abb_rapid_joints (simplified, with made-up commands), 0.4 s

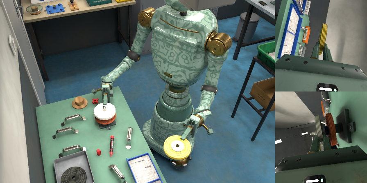R joints 9 15 -4 84 120 -45 6, 545 -180 90, 76 65 0, 0 0 -100, 13. L joints 5 1 18 112 45 -30 65, 552 347 202, 100 4 0, 0 0 100, 13. Torso joints 374. Base. Camera 1263 638 1220, -57 -45 -69, -62 78 0
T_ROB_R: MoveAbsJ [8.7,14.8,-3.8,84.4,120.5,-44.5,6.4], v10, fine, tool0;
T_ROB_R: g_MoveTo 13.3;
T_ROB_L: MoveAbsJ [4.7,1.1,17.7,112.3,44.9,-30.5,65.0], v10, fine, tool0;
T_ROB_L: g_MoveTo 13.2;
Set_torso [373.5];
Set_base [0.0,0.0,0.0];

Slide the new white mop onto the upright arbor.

T_ROB_R: MoveAbsJ [8.9,13.8,-3.1,82.2,121.9,-46.0,4.2], v30, fine, tool0;
T_ROB_R: g_MoveTo 28.3;
T_ROB_L: MoveAbsJ [4.6,1.2,17.5,112.3,45.0,-30.1,64.8], v10, fine, tool0;
T_ROB_L: g_MoveTo 0.4;
